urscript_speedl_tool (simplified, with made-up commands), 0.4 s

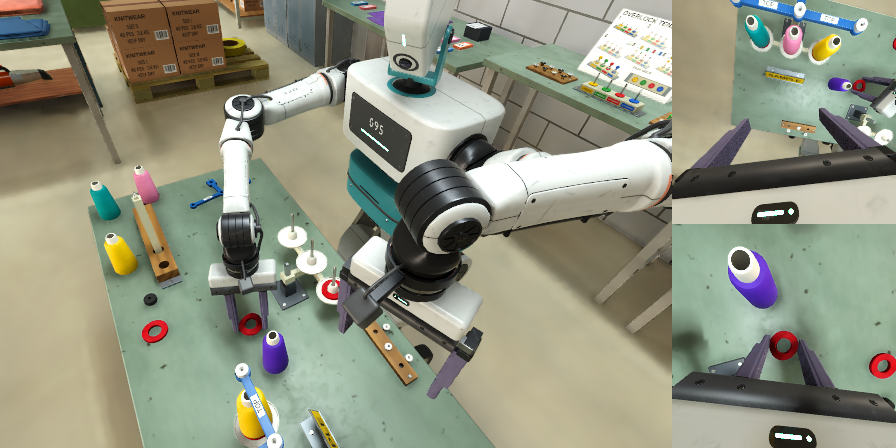R -147 742 423, 2 98 -17, -99 -1 -16, 52. L 98 451 221, 0 100 0, -79 0 61, 128. Base. Camera 1499, 4 70 71, 100 -6 0

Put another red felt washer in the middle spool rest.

right: speedl(in_tool([-0.032, -0.080, -0.187, -0.04, 0.02, 0.20]), a=5)
right: rq_move(153)
left: speedl(in_tool([0.000, 0.000, 0.000, 0.00, 0.00, 0.00]), a=5)
left: rq_move(0)
set_base([0.000, 0.000, 0.000])
